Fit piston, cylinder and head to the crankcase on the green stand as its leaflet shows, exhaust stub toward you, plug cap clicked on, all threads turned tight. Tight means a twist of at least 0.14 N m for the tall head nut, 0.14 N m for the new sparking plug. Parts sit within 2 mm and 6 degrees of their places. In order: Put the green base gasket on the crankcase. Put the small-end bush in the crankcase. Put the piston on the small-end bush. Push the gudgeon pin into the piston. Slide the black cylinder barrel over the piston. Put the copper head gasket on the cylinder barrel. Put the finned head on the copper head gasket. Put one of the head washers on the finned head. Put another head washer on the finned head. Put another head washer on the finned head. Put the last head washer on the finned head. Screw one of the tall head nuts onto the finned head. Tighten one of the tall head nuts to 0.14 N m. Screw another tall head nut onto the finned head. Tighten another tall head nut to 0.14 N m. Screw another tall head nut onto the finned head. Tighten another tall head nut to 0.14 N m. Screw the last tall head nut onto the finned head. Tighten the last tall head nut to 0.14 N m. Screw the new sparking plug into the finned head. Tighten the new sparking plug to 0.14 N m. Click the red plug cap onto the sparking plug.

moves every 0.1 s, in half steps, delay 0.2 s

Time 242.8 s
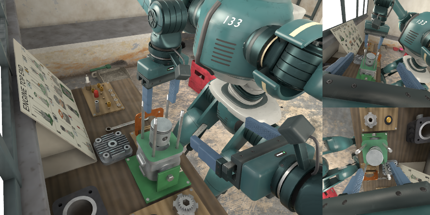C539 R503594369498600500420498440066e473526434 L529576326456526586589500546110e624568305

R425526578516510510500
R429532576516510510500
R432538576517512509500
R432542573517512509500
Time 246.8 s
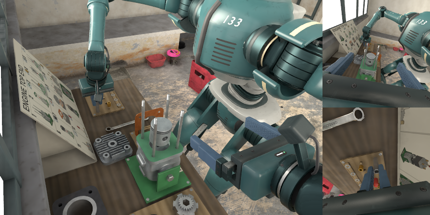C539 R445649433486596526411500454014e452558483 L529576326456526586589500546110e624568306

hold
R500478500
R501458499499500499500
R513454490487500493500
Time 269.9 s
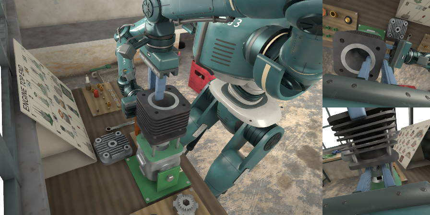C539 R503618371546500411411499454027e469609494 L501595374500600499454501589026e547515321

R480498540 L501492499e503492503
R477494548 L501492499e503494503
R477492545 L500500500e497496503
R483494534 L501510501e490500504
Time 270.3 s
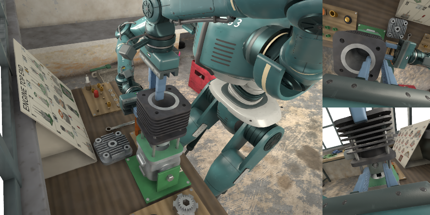C539 R500618376546500411411499454034e470607499 L501595374500600500454500589026e547515321

R490496518 L501516501e490498504
R497498508 L501514501e492500503
L501506501e494498503
Le501494504
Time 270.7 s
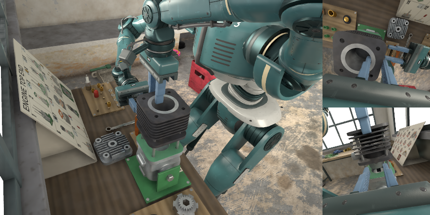C539 R496617383546500411411499454034e472604507 L501598375500600499454501589026e546516321

R500500500 Le503494503
Le503494503
Le503494503
Le503494503
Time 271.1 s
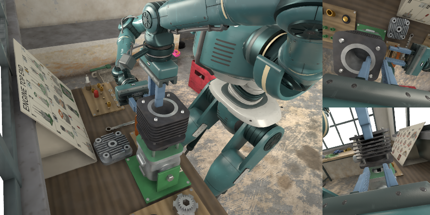C539 R496617384546500411411499454034e472604507 L501600375500600499454501589026e545517321

L501492499e501492501
L501504499e494498503
L501520501e487502504
L501528501497500497500e486504506
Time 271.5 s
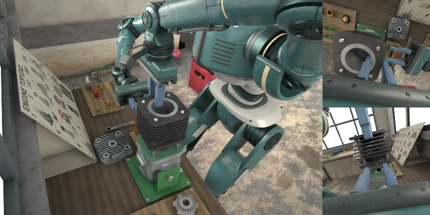C539 R496617384546500411411499454034e472604507 L501600375500600499454501589026e545517321

L501526501e484506504
L501518501e487504504
L501510501e492500506
L501502501e496498504
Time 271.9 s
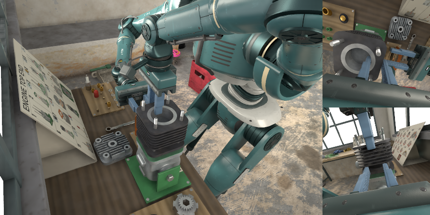C539 R496617384546500411411499454034e472604507 L501608374500600499454501589026e542519321

Le500496503
hold
hold
R501496510507490490500 L501502501501500501512
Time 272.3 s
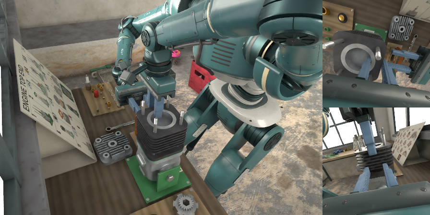C539 R496617384546500411411499454034e472604507 L501610375500600499454501589026e540520322

R503494517514480480500
R503494520520476477500
R504494518521476479496 L501498499
R504494518521478482500 L501480499
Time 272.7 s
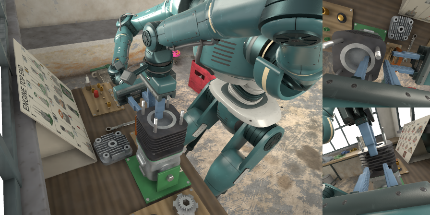C539 R497616386555501416417511446034e470601506 L501610375500600500454500589038e540520322

R504494518525480483500 L501460499500502500500e521482499
R503496517528480486500 L501450499503510508500
R503498517527480487500 L499448499507520521540
R503498517530482490500 L501448496508524525540
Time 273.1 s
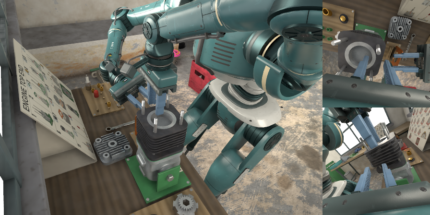C539 R497615390568507427429533437030e465595504 L501604375499600500455500589038e543518321

R503498517531484492500 L501448496508524525540
R503500517533486493500e480462483 L503448494506524525540
R501502516535488496500 L504450490506524525540
R503502514535490499500 L506452486508524525538
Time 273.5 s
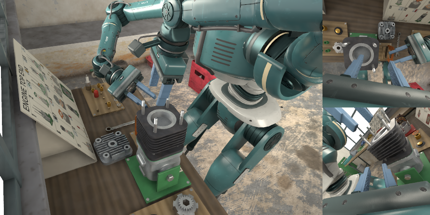C539 R498615394578517440441553439030e461588501 L501593374481598508474487596067e555517314

R503502514534492500500 L509452483508524525500
R501502513535494502500 L513456479508524525500e575538465
R501504513537494503500 L514460475507524524500
R501504513535496504500 L518466468507524524500
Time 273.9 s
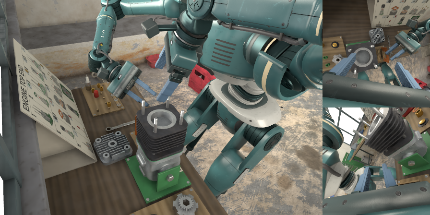C539 R498615398582531452446569452030e457580497 L503582371464591519496478597103e571523306

R500504511534500506500 L521472462508524525500
R501504513535502507500 L524478459507524527500
R503506511535502510500 L527484459506524525500
R501506510534504511500 L526490458507526524500
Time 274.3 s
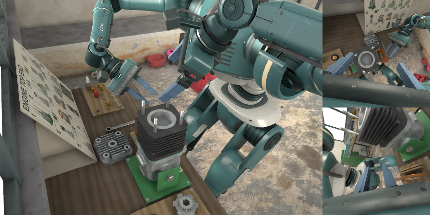C539 R499616400581545463444578472030e455571493 L507574363452581533519473594109e589537298

R500506508534506511500e494452477 L526494458507526524500
R499506510532510513500 L526498458507524524500
R499506510532510516500 L527500456507524524500
R500508508530512516500 L527502456507524524500e552568524
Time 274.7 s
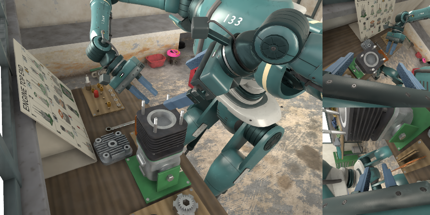C539 R499617403576560474437577495030e453562489 L513572354445569548542473587109e606555297

R499508507530514516500e504456476 L527504456507526527500e541560527
R499506507528516517500 L527502456507526527500e535544524
R500506506527516518500 L527504456506526525500e525534520
R500508506525518520500 L527508459507526524500
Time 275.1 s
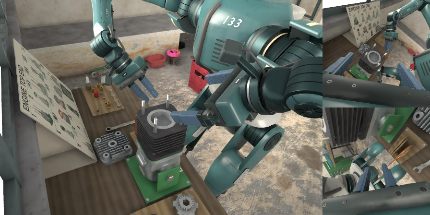C539 R499619405565574483429568520030e453553484 L519573344443554563562478575109e619570302

R497508506524520518500 L526508458508524525500
R499508504523520520500 L527508456507524527500
R500508506521520521500 L528508458506526525500
R499506504518522521500 L526508460506524523500
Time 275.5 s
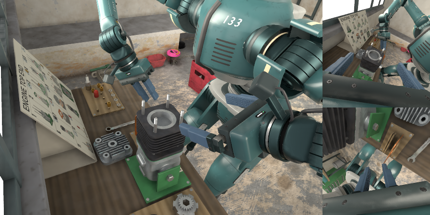C539 R498621406552585490425551542030e455542478 L524574334447538576579488561109e624576306

R497506503516524521500 L521508468506520520500
R499508504516526521500 L511504480504512513500
R499508504514526523500
R500508503511526523500 L500500500
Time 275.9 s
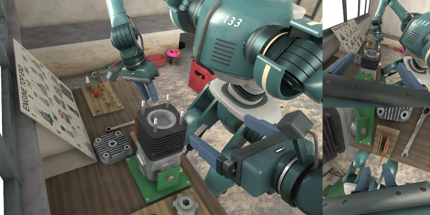C539 R498623407535593494428531561030e459530470 L530576326455526585588499547109e624577306

R500508503511526523500
R499508501511526523500
R499506501508528523500e567446439
R499506501504528524500
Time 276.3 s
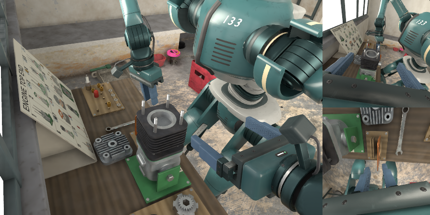C539 R498625407517598498438513577030e468518459 L530576326456526586589500546109e623576306

R499508501503526523500
R500504500501516513500
hold
hold
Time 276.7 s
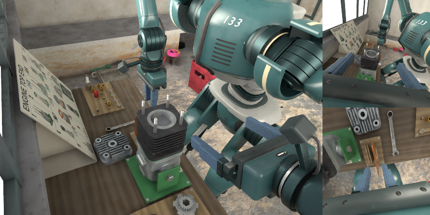C539 R497626408500600500453500589030e483508445 L530576326455526586589500546109e623576306

hold
hold
hold
R500502500
R501502499 L500502500
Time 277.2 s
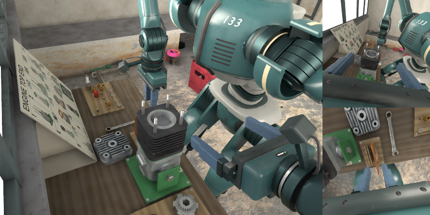C539 R497626408500600500454500589030e485507444 L530576326455526586589500546109e623577306

hold
hold
hold
R499514499501500501488
R497530497
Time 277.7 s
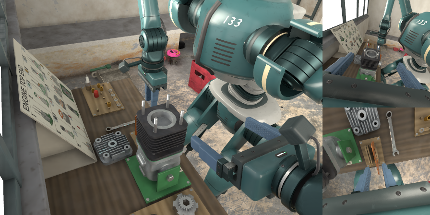C539 R497626407500600500454500589030e485507444 L530576326455526586589500546109e623577306

R499536496501500501500
R497534497
R499530499e499520473
R500526500e492520483
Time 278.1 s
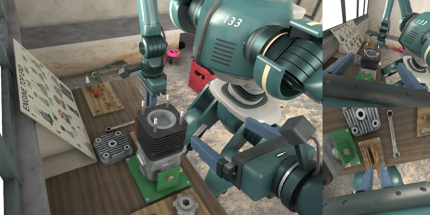C539 R497632407499600501454499589018e487510437 L530576326455526586589500546109e623577306

R500516500e494512489
Re499504496
hold
hold
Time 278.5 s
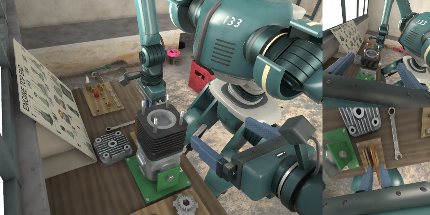C539 R497637407499600501454499589018e486513433 L530576326455526586589500546109e623577306

R500500500500500500482
hold
hold
hold
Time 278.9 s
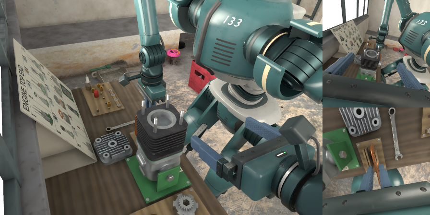C539 R497637407499600501454499589012e486513433 L530576326455526586589500546109e623577306

hold
hold
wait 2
R500478500
R500456500499500499500
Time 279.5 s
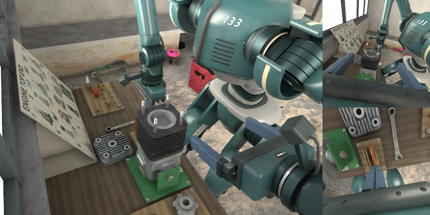C539 R497637407499600501454499589002e486513433 L530576326455526586589500546109e623577306

R497442503490500496500
R497434506482500490500
R497430506473500487500
R496432507469500483500
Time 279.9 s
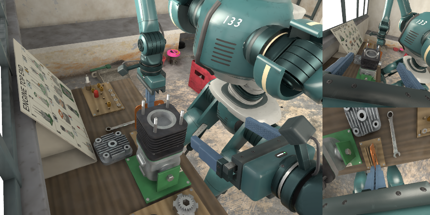C539 R496627407501600496454504589001e483509443 L530576326455526586589500546109e623577306

R496434507469500483500
R496436504469500483500e460542650
R497436503468500484500e459570651
R496434501468500482500e466592644
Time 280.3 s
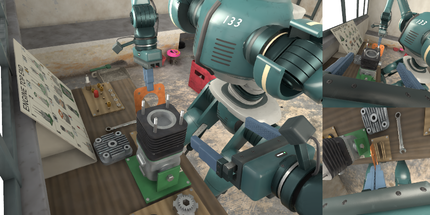C539 R496612409513595473456530585001e476508473 L530576326455526586589500546109e623577306

R496436499469500483500e478598623 L499500501
R496436496469500483500e493590598
R499438490469500483500
R499440484468500482500
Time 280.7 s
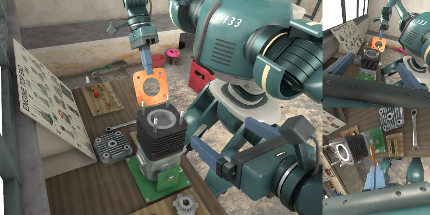C539 R495598409525584451461555574001e469526504 L529576326455526586589500546109e623577306

R501442479466500483500
R503446472469500483500
R506456460469500483500
R507466451468500482500
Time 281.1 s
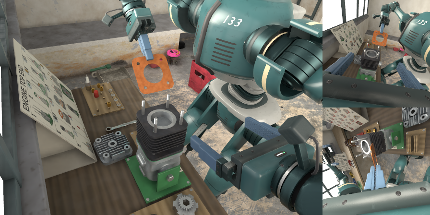C539 R496585405535565432469576557001e471540517 L529576326455526586589500546109e623576306

R507482445468500482500
R509498441468502484500
R511512441468502484500
R511520443469500483500
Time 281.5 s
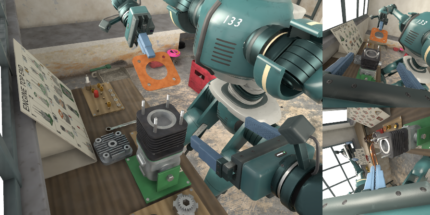C539 R497579394542541419480591536001e466547514 L530576326455526586589500546109e623576306

R511528446470498484500
R511532452472500486500
R511534458476500487500e499618465
R510534465477500489500e513614470
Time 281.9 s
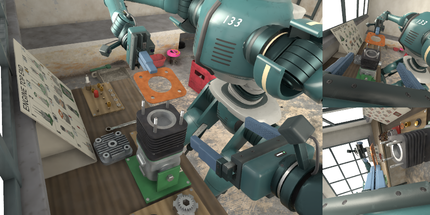C539 R500584381546517413491599514001e458565504 L529576326455526586589500546109e623576306

R509526477483500491500
hold
R501500499
hold
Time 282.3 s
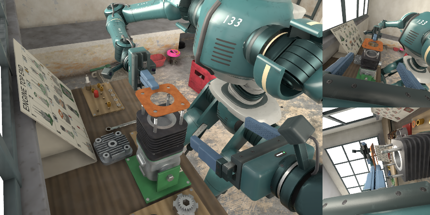C539 R501590375547501411499600500001e460589497 L529576326455526586589500546109e623576306

R500500500499500499500
hold
hold
hold
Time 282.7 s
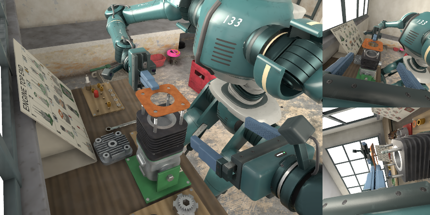C539 R501590375547500411499600499001e460590497 L529576326455526586589500546109e623576306

R503512500
R503522500
R503520500500500497500
R501514499
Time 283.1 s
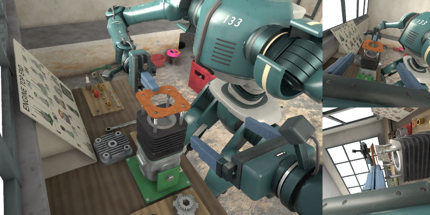C539 R501592375547500412499600499001e460591497 L530576326455526586589500546109e623576306

R500516500
R500520500
R500524500
R500526500
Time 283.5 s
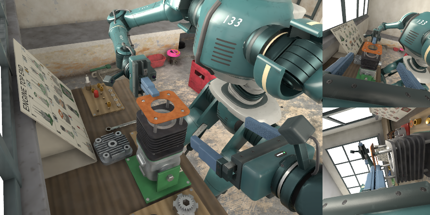C539 R501596375547499411500600499001e462595498 L529576326455526586589500546109e623576306

R500516500
hold
hold
R503510500510498507500
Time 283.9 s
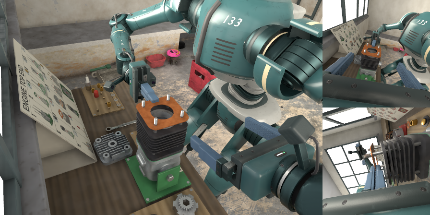C539 R501600375546499411500600499001e464598498 L529576326455526586589500546109e623576306

R503518500518500510500
R500512500513500507500
hold
hold
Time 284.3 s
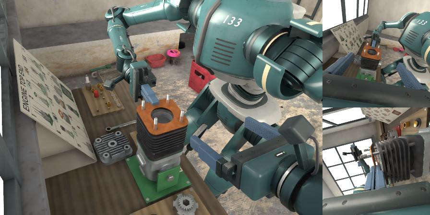C539 R502602374546509412495600508001e460592497 L529576326455526586589500546109e623576306

hold
R500498500500500500510
R500498500500500500508
hold
hold
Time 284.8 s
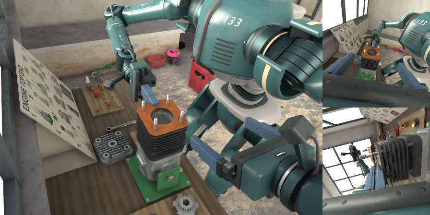C539 R502603375547510412495599509002e459589496 L529576326455526586589500546109e623576306

R494500508
R486502525
R479496541
R474488551
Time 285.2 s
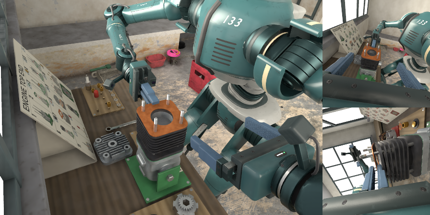C539 R501602375547510412495600508009e460590497 L530576326455526586589500546109e623576306

R474486545501502499500
R479492532504508493500
R483498520507516487500
R483506511510522482500
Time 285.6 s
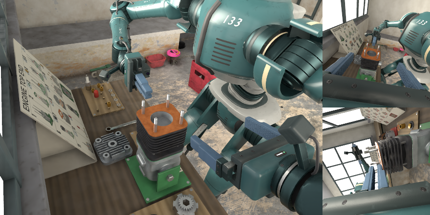C539 R496600385546510412495599509009e464587508 L529576326455526586589500546109e623576306

R483512506513526479500
R482516504513528479500
R482516501513528479540
R483518500513528479540
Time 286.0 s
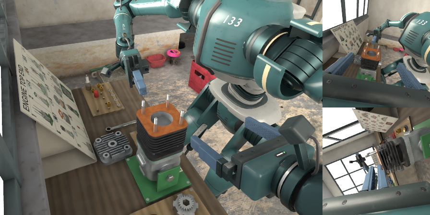C539 R492602388533512406510598516009e467585514 L530576326455526586589500546109e623576306

R484518501513528479540
R484520501513528479540
R486520500513528479540
R486520500513526479540
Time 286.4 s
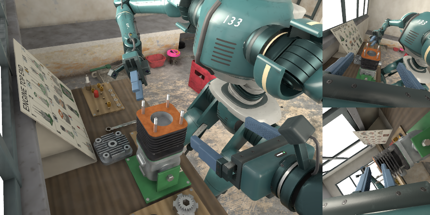C539 R488605388514517402530593521032e467582515 L529576326455526586589500546109e623576306

R484518499513526479540
R484518499513528479540
R486520500513528479540
R486522500513528479534
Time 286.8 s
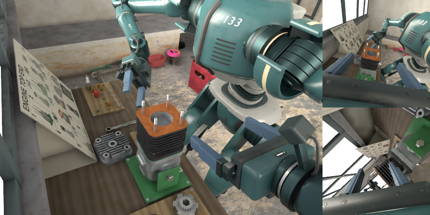C539 R485610388497525403550584521068e465582512 L530576326455526586589500546109e623576306

R487520499513528479500
R487520499513528479500
R486520500513528479500e485506467
R486520500513528479500
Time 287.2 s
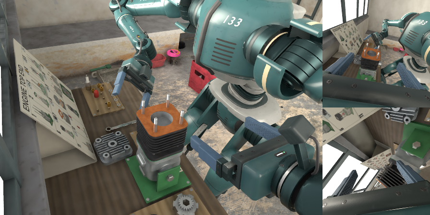C539 R482614388482536408567573515104e463584507 L529576326455526586589500546109e623576306

R487520499513526479500
R487522499513528479500
R486522500513528479500
R487520499513528479500
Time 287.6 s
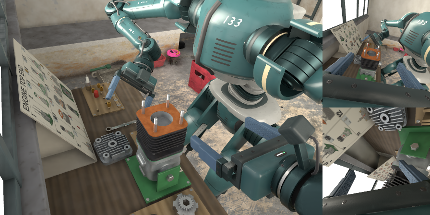C539 R479619388471548418581559506110e460586500 L530576326455526586589500546109e623576306

R487520499513528479500
R487522499513528479500
R489522500513526479500
R489520500513526479500e494502463
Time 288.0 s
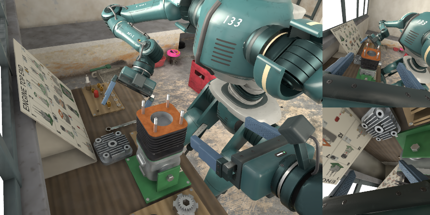C539 R476623388463561430589544492110e458589491 L530576326455526586589500546109e623576306

R487520499513528479500e494500460
R489522497514528480500
R490522499514528480500
R492522500513528479500
